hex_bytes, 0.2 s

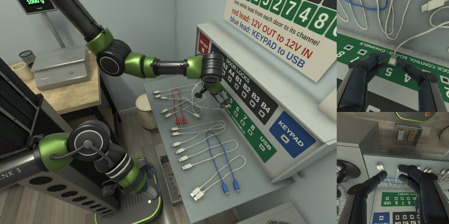R -69 491 152, 32 93 18, -50 0 87, 23, tips 0 -21 146, 12 20 147, -12 20 147. L 209 534 498, 47 88 -9, -33 27 91, 18, tips 0 17 144, 12 -18 147, -12 -18 147. Base. Camera 657, -4 76 64, 100 5 0

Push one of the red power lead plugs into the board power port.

7FF805800800800800D058008008008008008008008008008D98E969393566B3D5D2980080E807800800800800800800800800800
